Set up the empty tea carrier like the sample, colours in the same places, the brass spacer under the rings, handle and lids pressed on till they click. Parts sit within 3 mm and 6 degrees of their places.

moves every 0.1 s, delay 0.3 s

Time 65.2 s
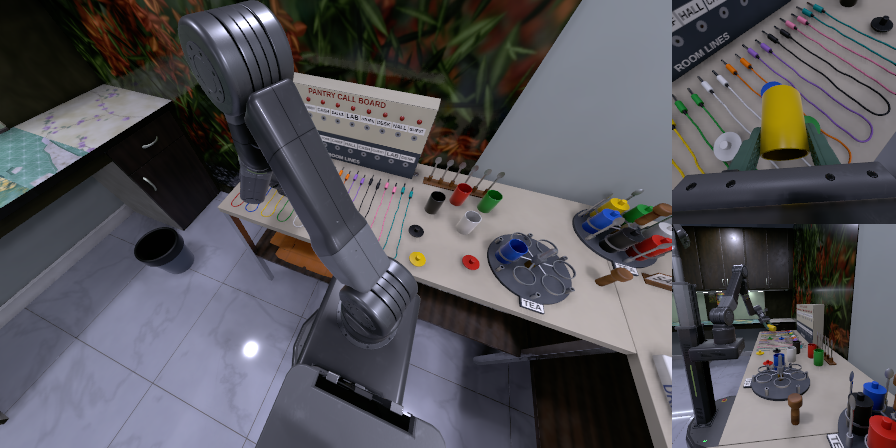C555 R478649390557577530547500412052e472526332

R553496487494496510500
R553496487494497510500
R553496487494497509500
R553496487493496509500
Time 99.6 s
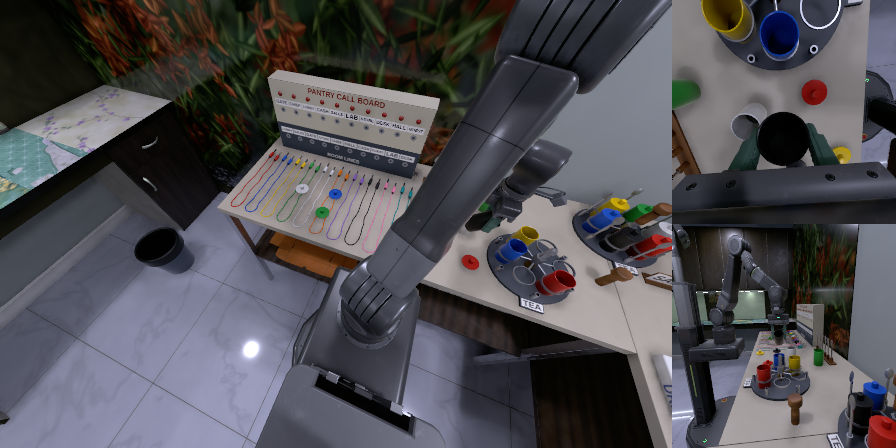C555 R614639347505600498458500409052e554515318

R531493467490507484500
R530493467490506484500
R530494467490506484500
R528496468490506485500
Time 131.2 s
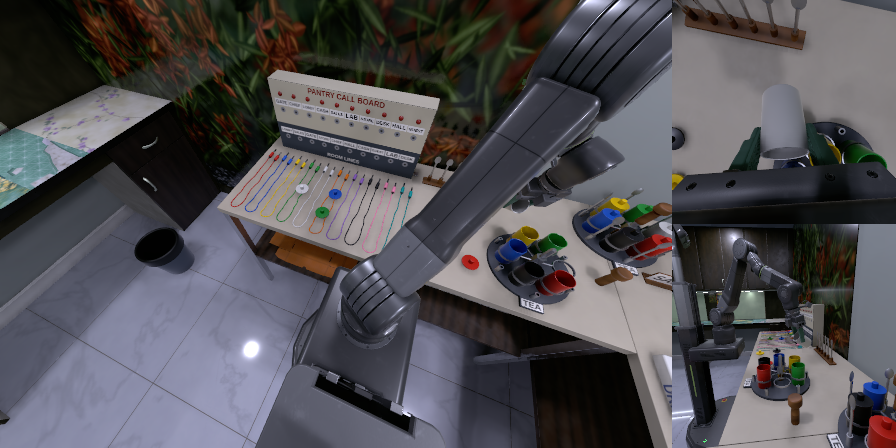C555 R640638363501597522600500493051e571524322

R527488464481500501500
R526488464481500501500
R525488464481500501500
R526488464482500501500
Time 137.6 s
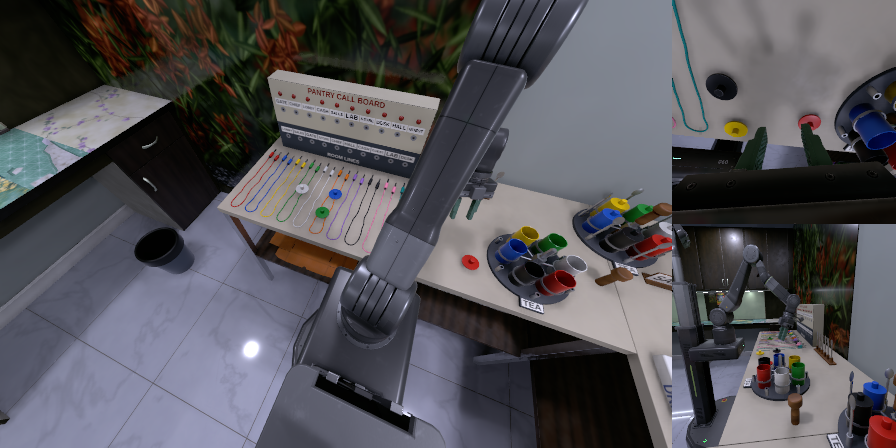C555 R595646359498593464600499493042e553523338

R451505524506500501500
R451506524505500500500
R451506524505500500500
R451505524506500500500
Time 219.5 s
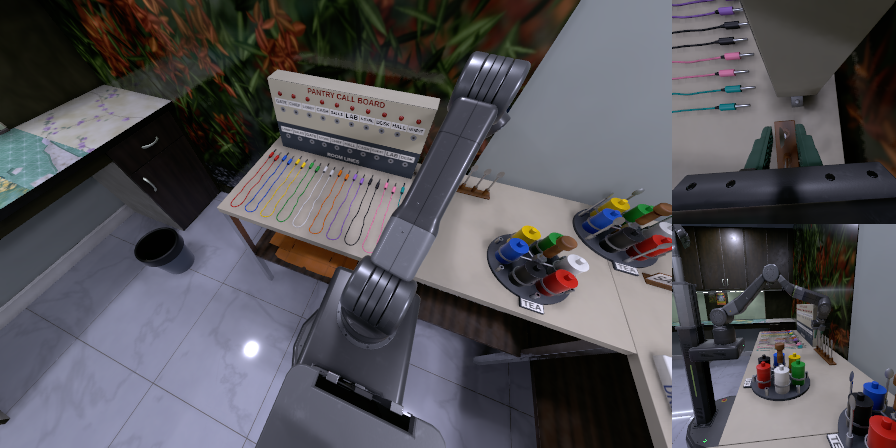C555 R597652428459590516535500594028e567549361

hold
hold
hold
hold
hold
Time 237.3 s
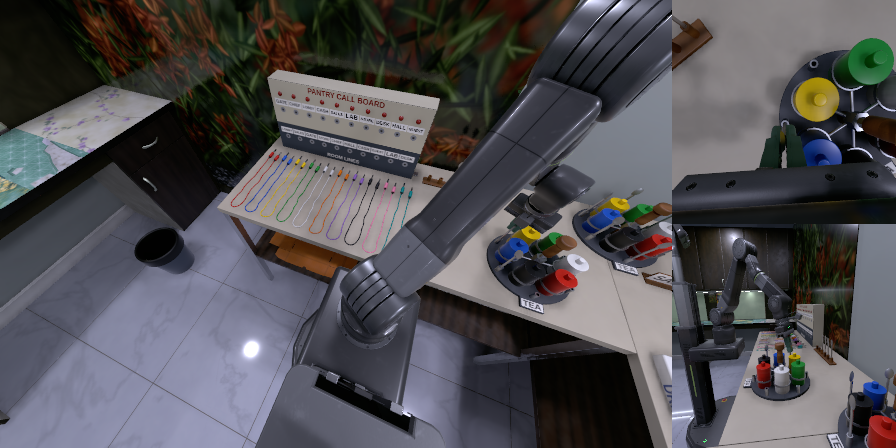C555 R640651351519597515562500422005e571524322

hold
R499500500500500499516
hold
R498500500500500500500
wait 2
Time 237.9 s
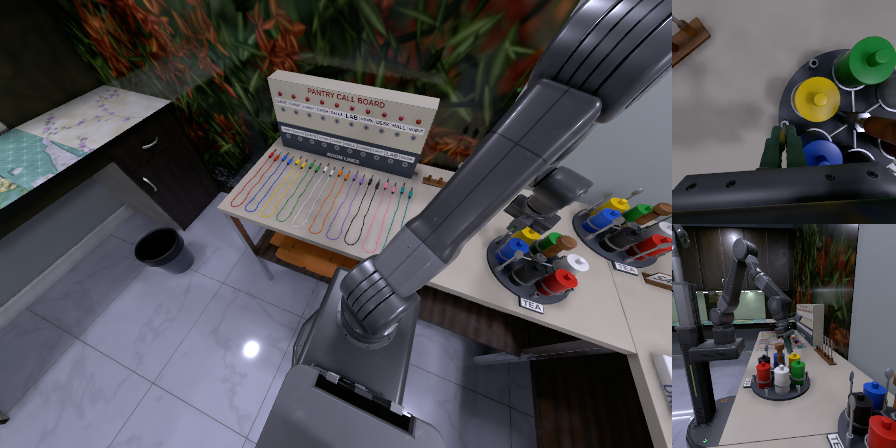C555 R640651351520597515562500422005e571524322

hold
hold
hold
hold
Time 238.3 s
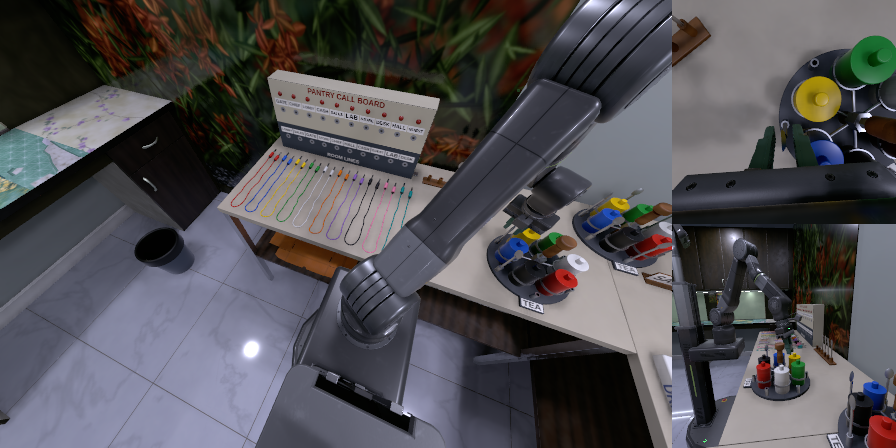C555 R640652351520597515562500422021e571524323

R499489499
R499478499
R499469500
R499465501
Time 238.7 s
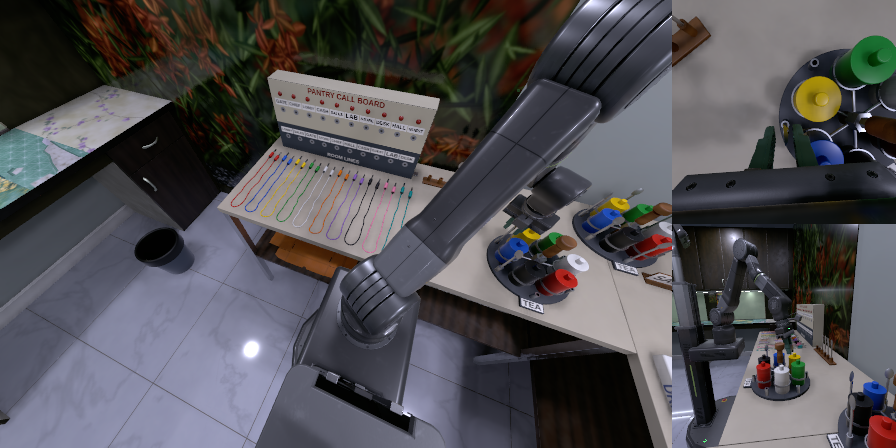C555 R640652351519597515562500422021e571524323

R497469505500503500500
R495477512499507501507
R492486524498511503500
R489492535498515503500
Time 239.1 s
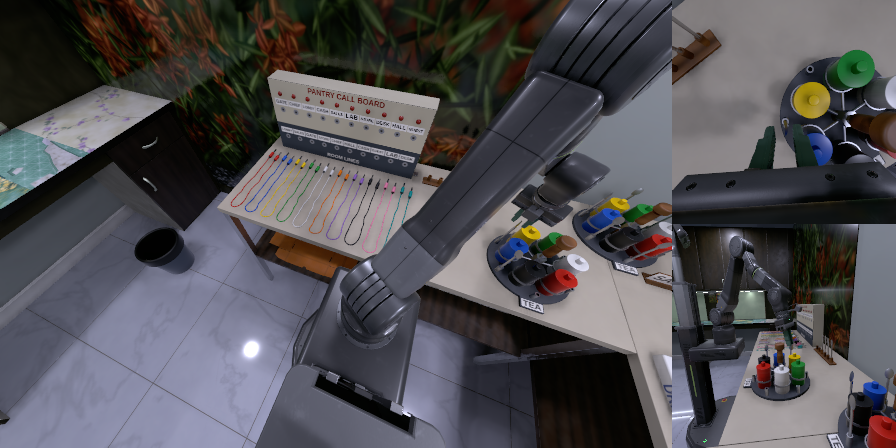C555 R640640351520597515562500422021e565519318

R487497540498517503500
R487499541498517504500
R487499540499517504500
R487500540499518504500
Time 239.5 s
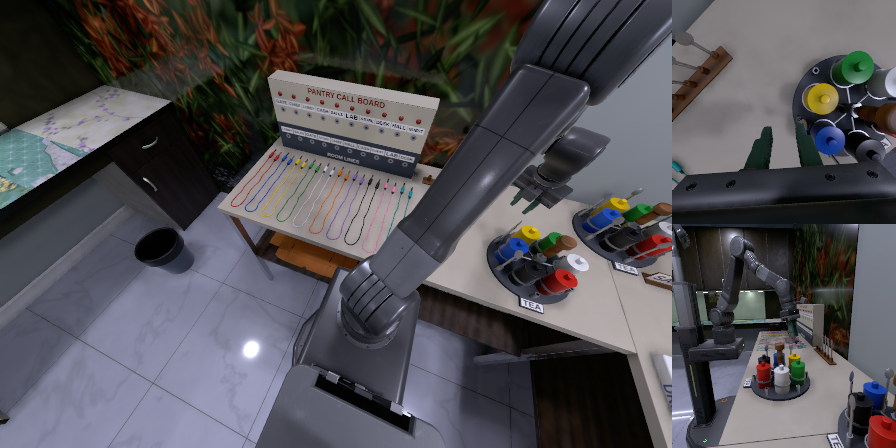C555 R637633361519598510549500413028e561519322

R486500541500518504500
R486500541500517504500
R486499540500517505500
R487499541500518505500
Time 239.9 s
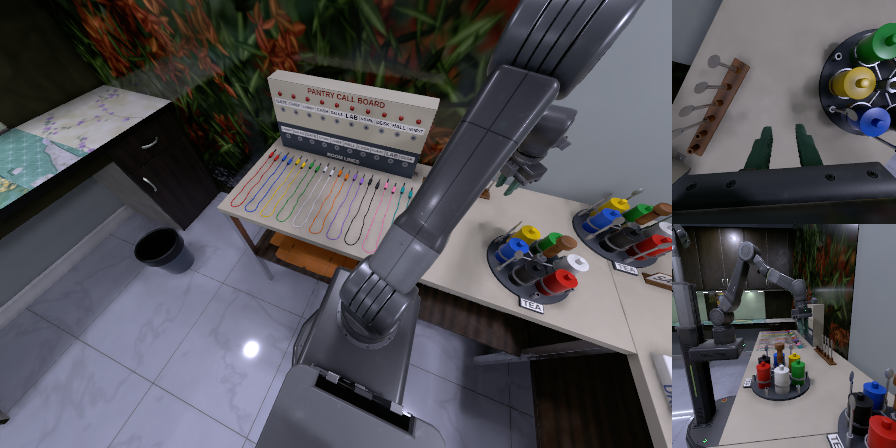C555 R632633379515599503524499403028e561523332

R487500541501518504500
R487500541501517504500
R487499540501516504500
R487500538501516504500
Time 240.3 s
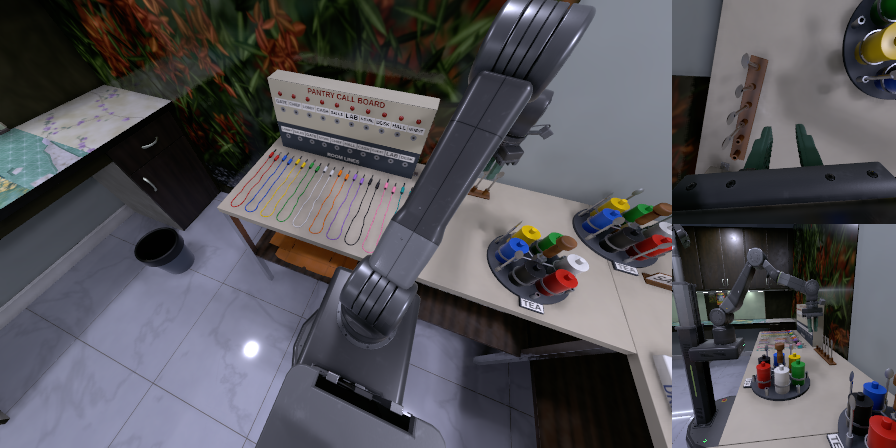C555 R626633397508600499498499400028e561530343

R490500529502513503500
R493499520502508502500
R497498509501504501500
hold
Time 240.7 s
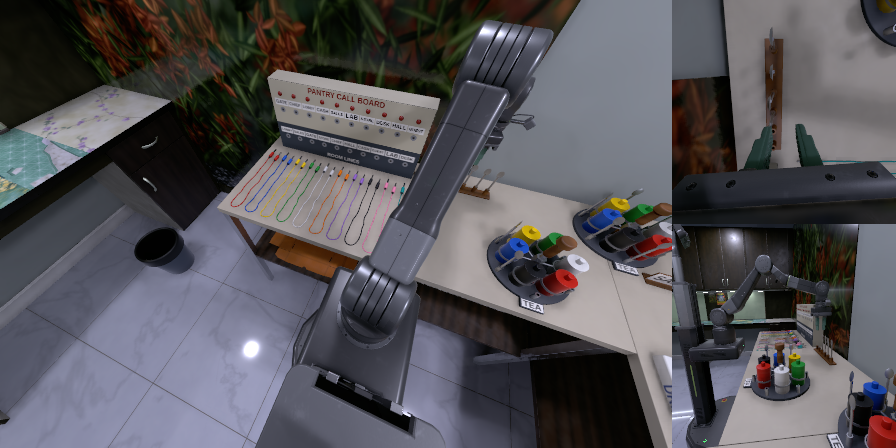C555 R621633414502600499473499404028e561538353

hold
R499499499
R499501499
R498510499
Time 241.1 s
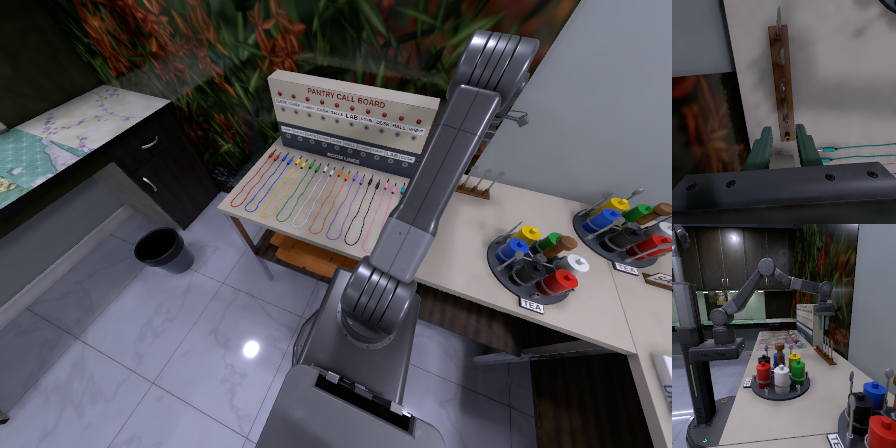C555 R619633420500600500465500406028e561541356

R498521498
R498531498
R499536499
R499531499
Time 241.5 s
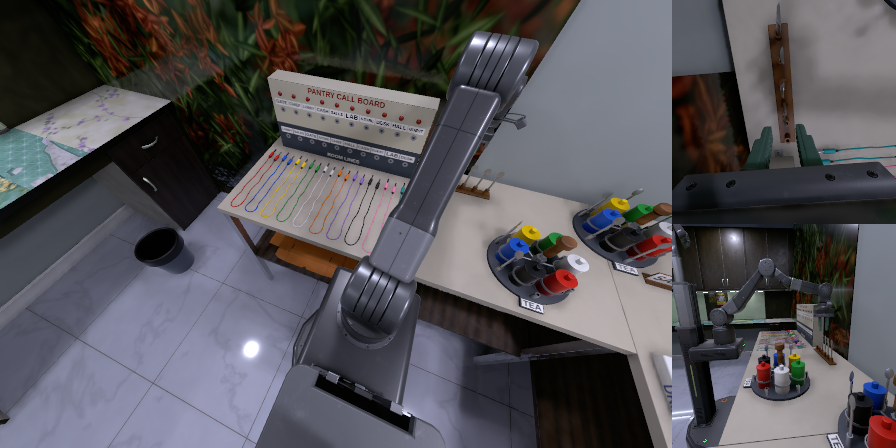C555 R619636420500600500465500406028e561541356

R499521499
R499510499
hold
hold
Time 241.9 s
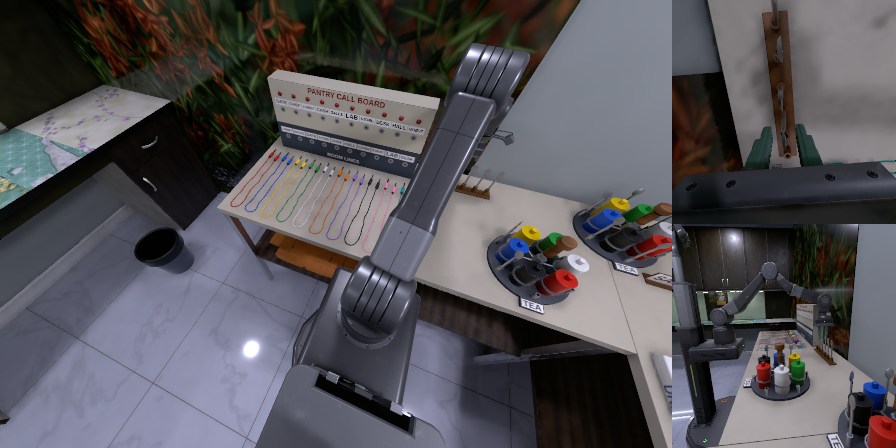C555 R619650419500600500465500406028e563546360

R499499499500500500472
hold
hold
hold
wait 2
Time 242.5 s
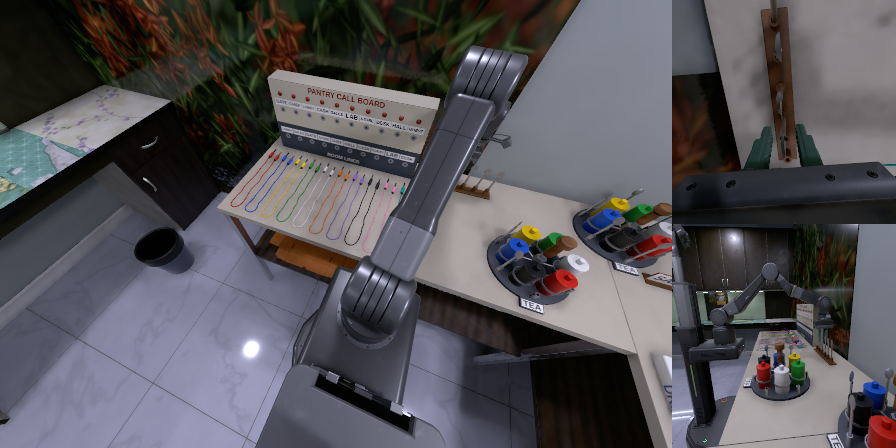C555 R619652419500600500465500406028e564547360

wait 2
R499489500
R499478499
R500470497500498499500
R502469494500496500500
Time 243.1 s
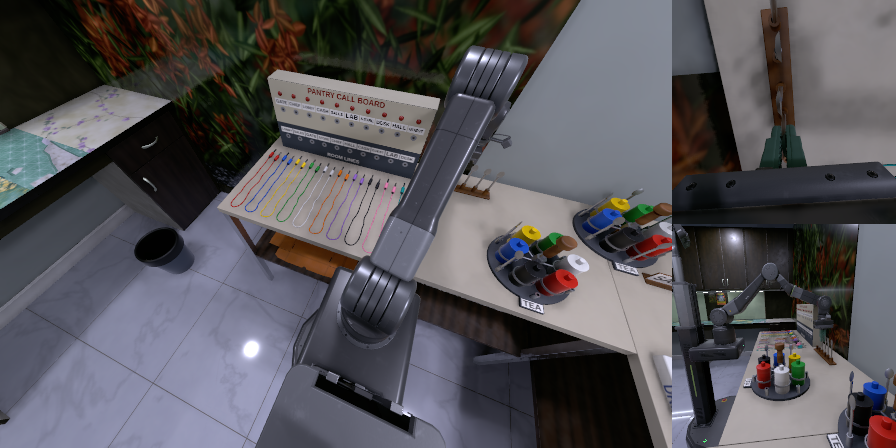C555 R619652419500600500465500406005e564547360

R505472484500490500500
R509477472500485500500
R511481465500482500500
R512484463500481500500
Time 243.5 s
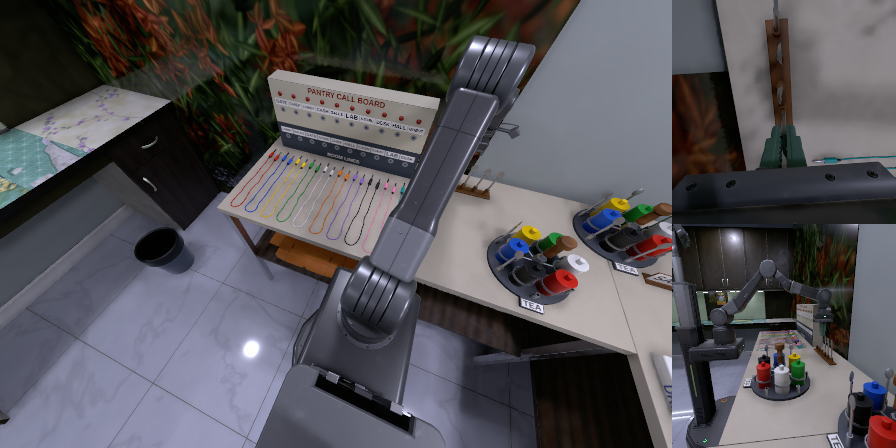C555 R619641418500600500468500405005e562542357

R512487462500481500500
R512487462499482500500
R513487462499482500500
R513487463500481500500
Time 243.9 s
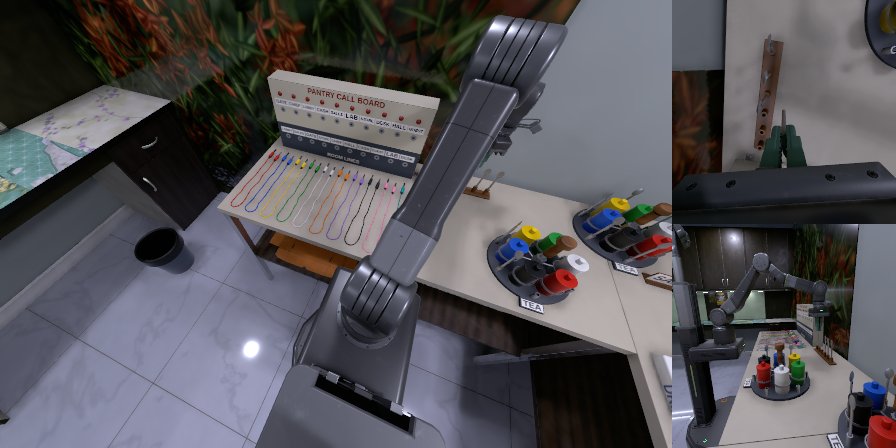C555 R624633405500600500493500400005e563534347

R514487463500481500500
R516487463500481500500
R518488464499481500500
R519489465499481500500
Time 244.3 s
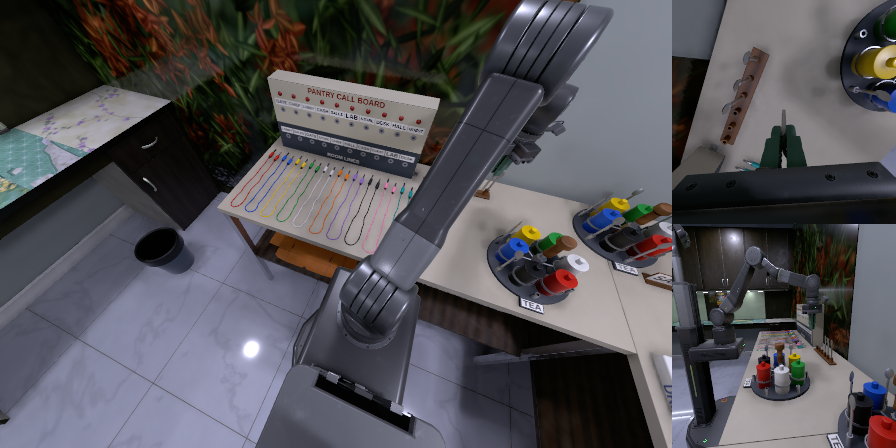C555 R630627389500600500521500402005e564528338

R521489466500482499500
R523489467500482499500
R524490468500481500500
R526491470500481500500
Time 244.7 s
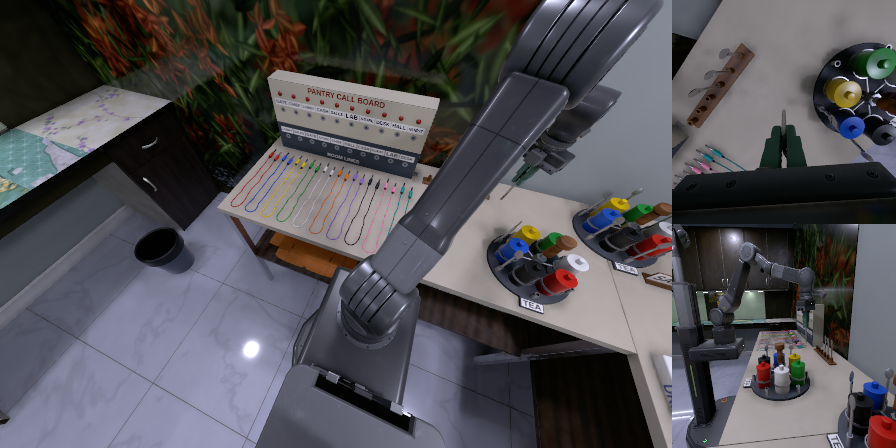C555 R638623373499600500548500412005e566525330

R528492471500481500500
R529492472499481500500
R530492473499481499500
R531493474500482499500
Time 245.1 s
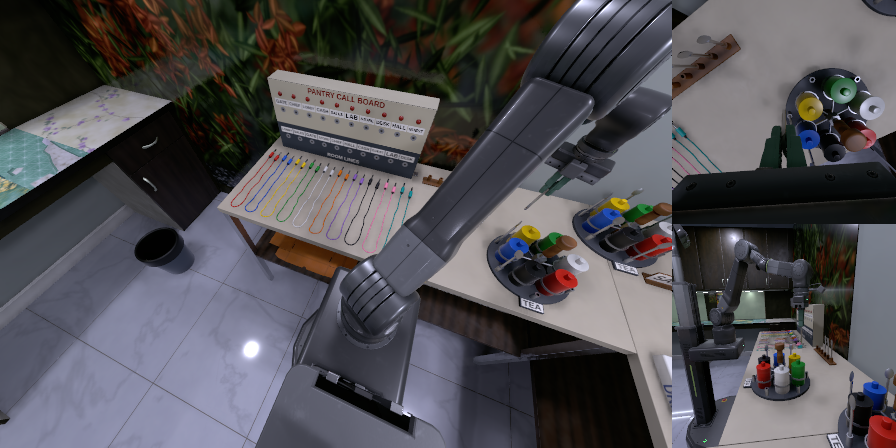C555 R649619359499600500571501429005e571525324

R532494475500482500500
R533498476500481500500
R532504477500481499500
R529510477500482499500
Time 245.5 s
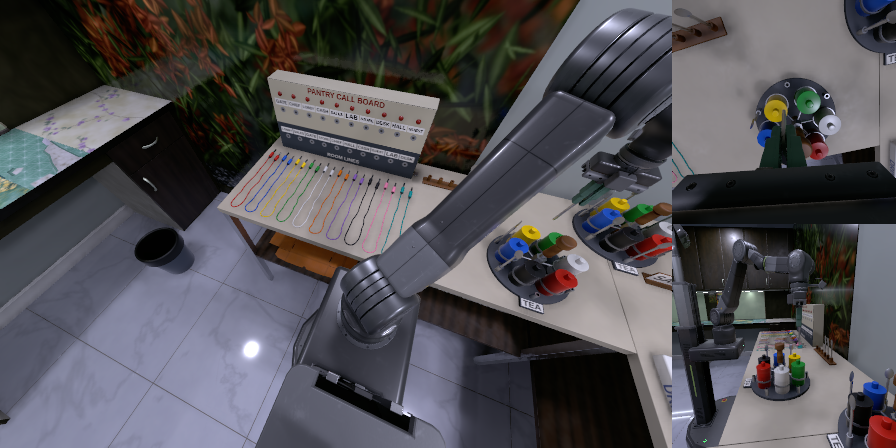C555 R663616348500600500588500452005e579529320

R525518480500482499500
R521526484500482500500
R514532489500482500500
R509535493500483499500
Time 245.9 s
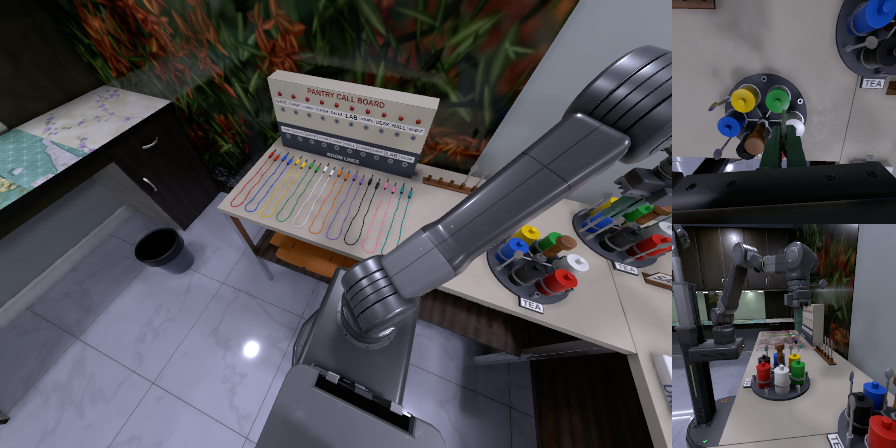C555 R677617338500600500598500478005e589536318

R503529496500486499500
R500520498500490500500
R499510499500495500500
hold
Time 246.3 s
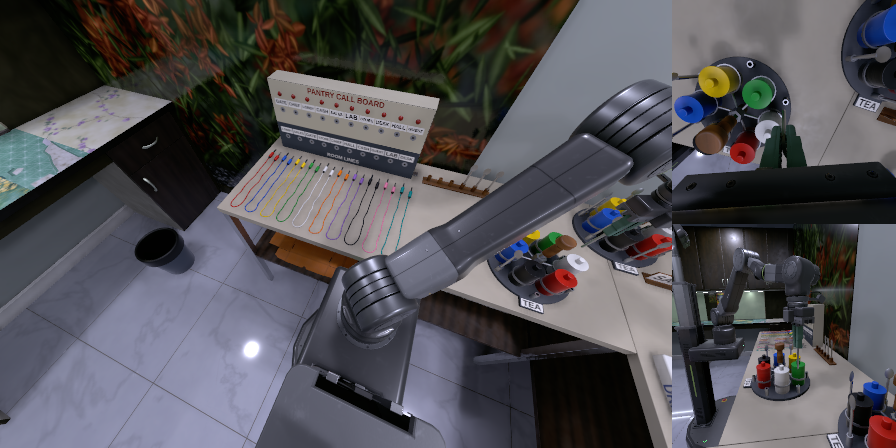C555 R684629333499600500600501502005e597544317

hold
hold
hold
R498508500500499499500
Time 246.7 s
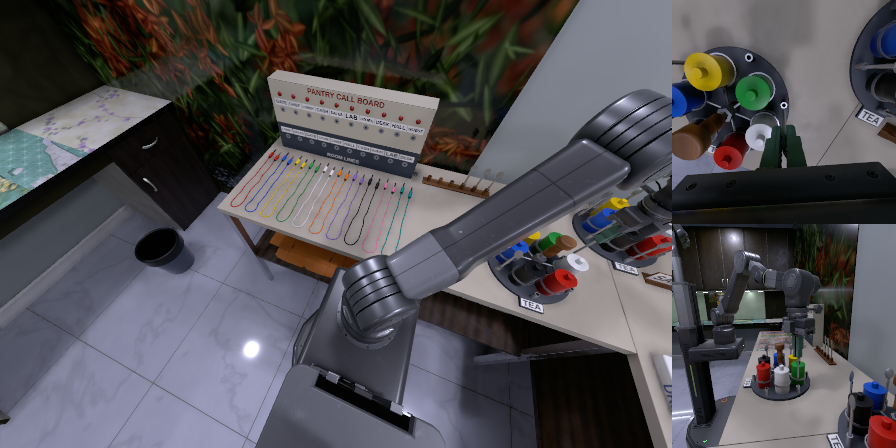C555 R685637332500600500599501515005e599546317

R498516500
R499518500
R499514500
R499511500
R498508500
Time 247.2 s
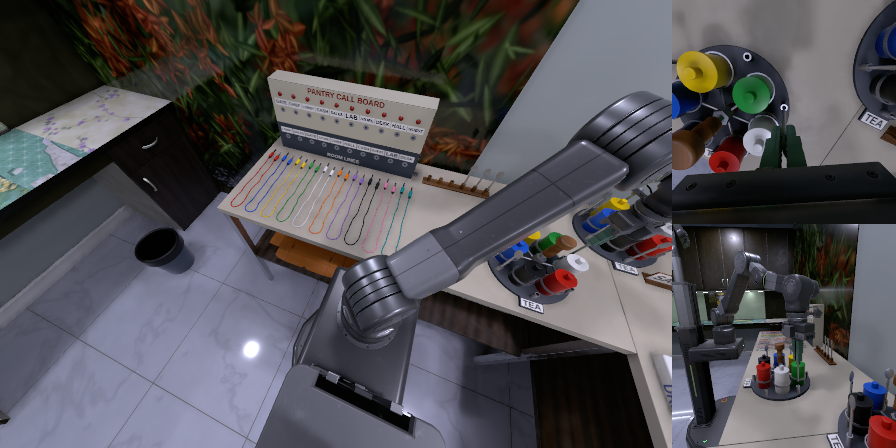C555 R684642332500600500599500515005e599547318

R498507500
R499508499
R499510499
R499510499
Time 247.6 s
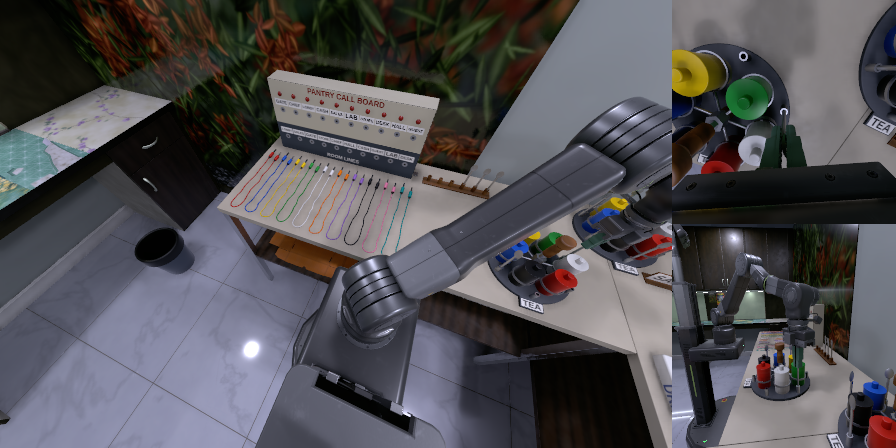C555 R684646333500600500599500515005e601549318

R499506500
hold
hold
hold
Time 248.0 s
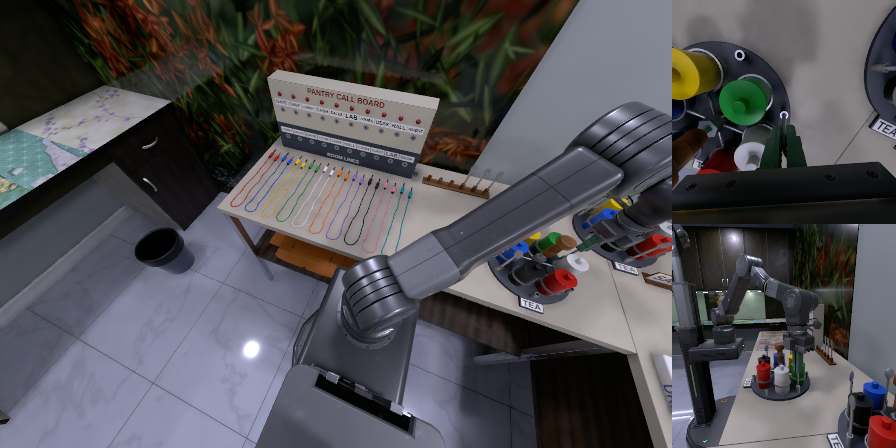C555 R684651332500600500599500515005e602551319

R499499500500500500516
hold
hold
hold
hold
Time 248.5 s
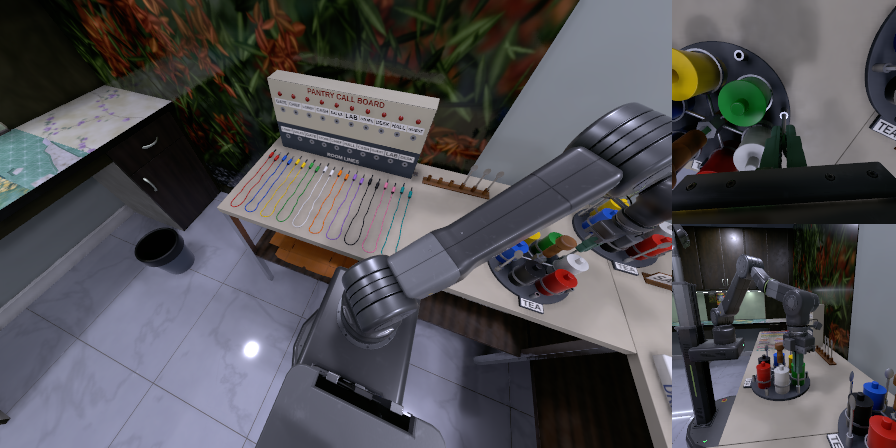C555 R684652333500600499599500515005e602551319

hold
hold
hold
hold
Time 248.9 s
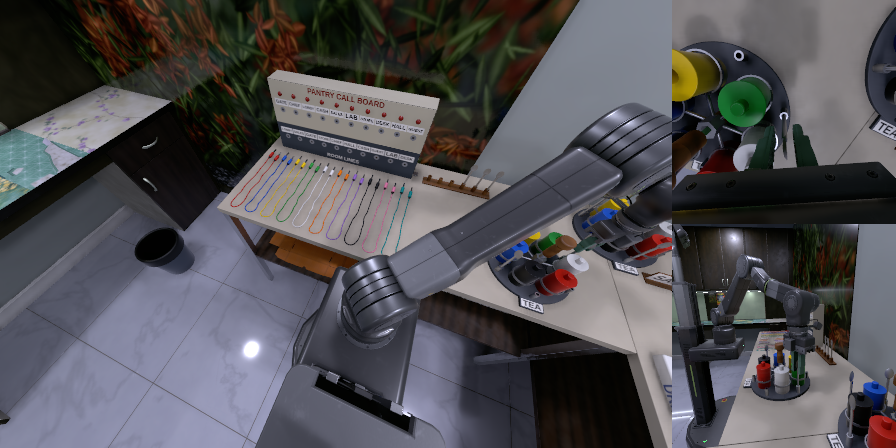C555 R684652333500600499599500515021e602552319

R499489499
R499478499
R498469499
R497466501
